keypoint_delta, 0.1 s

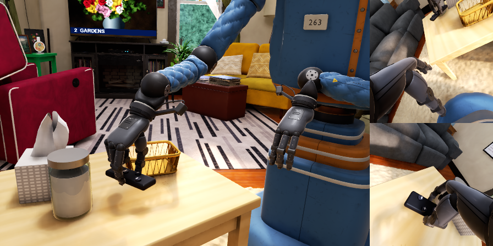R -122 295 593, 0 100 0, -63 -1 -78, 26, tips 15 16 123, 26 72 125, 6 44 67, -13 41 59. L 295 289 736, 8 99 9, 64 -12 76, 96, tips 17 13 122, 29 -106 123, 6 -107 125, -18 -107 121. Camera 368, 1 27 96, 100 -3 0

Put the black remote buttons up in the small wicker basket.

R504481520487499492513499509t503517497i499484496m500500497r500501498 L500500500
